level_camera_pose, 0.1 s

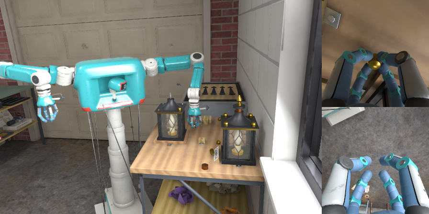R -599 419 1237, 0 100 0, -72 0 -69, 22, tips 0 -18 123, 18 0 124, 0 18 124, -17 0 123. L 181 613 1523, 0 100 1, 87 0 -50, 15, tips 0 13 122, 14 0 122, 0 -16 122, -14 0 122. Base. Camera 645, -2 30 95, 100 6 0
R350605559500600500428500431022t500500500i500500500m500500500r500500500 L545653631500600501587500450015t500500500i500500500m500500500r500500500 B500500500

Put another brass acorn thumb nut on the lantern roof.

Rt500499499 L545642631501600501588500453000t500479486i471500479m500530479r528500481
